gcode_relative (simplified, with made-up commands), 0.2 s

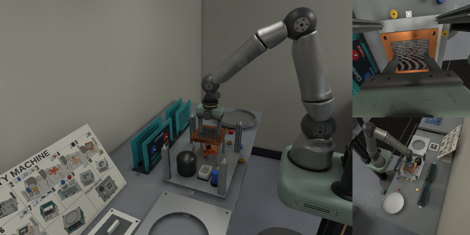R 452 58 159, 0 0 -100, -100 -2 0, 72. Base. Camera 174 906 671, 42 -79 -44, -90 -44 -5

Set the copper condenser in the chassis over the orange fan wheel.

G91 G1 X-0.9 Y0.0 Z-6.1 A0.0 B0.0 C0.0 S74.6
